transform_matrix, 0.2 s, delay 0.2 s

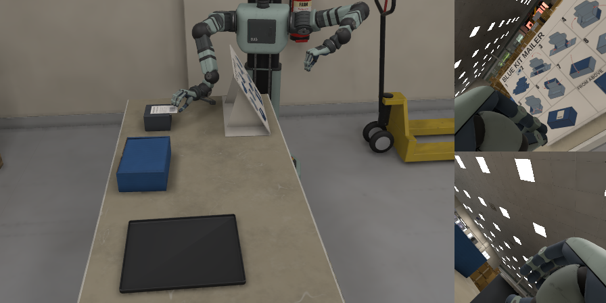R 699 -319 81, 76 -40 -51, 45 -24 86, 26, tips 13 20 104, 18 59 106, 3 59 105, -10 59 102. L 529 228 216, 17 -33 -93, -44 82 -37, 0, tips 12 -35 104, 18 -41 105, 3 -41 105, -10 -42 102. Base. Camera 2583 142 975, -86 -11 -50, -12 99 -1
right matrix: 0.465 0.451 0.762 0.699 0.885 -0.236 -0.401 -0.319 -0.001 0.861 -0.509 0.081; gripper: 0.026; thumb: 0.013 0.020 0.104; index: 0.018 0.059 0.106; middle: 0.003 0.059 0.105; ring: -0.010 0.059 0.102
left matrix: -0.883 -0.439 0.169 0.529 -0.470 0.818 -0.330 0.228 0.006 -0.371 -0.929 0.216; gripper: 0.000; thumb: 0.012 -0.035 0.104; index: 0.018 -0.041 0.105; middle: 0.003 -0.041 0.105; ring: -0.010 -0.042 0.102
base: 0.000 0.000 0.000

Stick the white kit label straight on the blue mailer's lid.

right matrix: 0.473 0.441 0.763 0.709 0.881 -0.234 -0.411 -0.323 -0.003 0.867 -0.499 0.080; index: 0.018 0.058 0.105
left matrix: -0.883 -0.439 0.169 0.530 -0.470 0.818 -0.331 0.228 0.007 -0.371 -0.929 0.216; thumb: 0.012 -0.038 0.103; index: 0.018 -0.042 0.105; ring: -0.010 -0.043 0.102
